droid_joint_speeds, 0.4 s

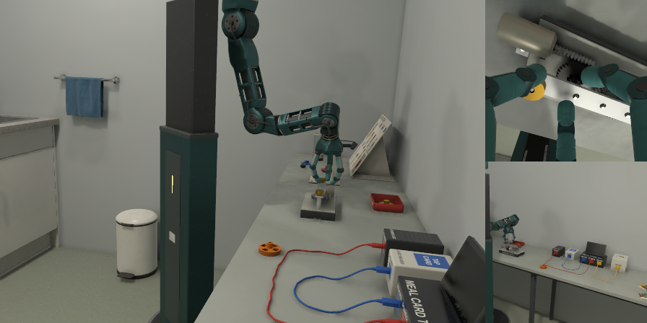R joints 66 10 97 43 -111 92, 282 -281 98, 0 1 -100, -81 -59 -1, 37, tips 0 -30 154, 22 13 152, -22 13 153. Torso joints 782. Base. Camera -788 -1301 453, 56 80 -21, 83 -56 4

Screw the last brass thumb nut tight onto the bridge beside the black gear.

[-0.16, -0.06, 0.07, 0.00, 0.06, 0.09, 0.77, 0.000, 0.000, 0.000, 0.000, 0.000, 0.000, 0.000, 0.000, 0.000, 0.000, 0.000, 0.000, 0.000]
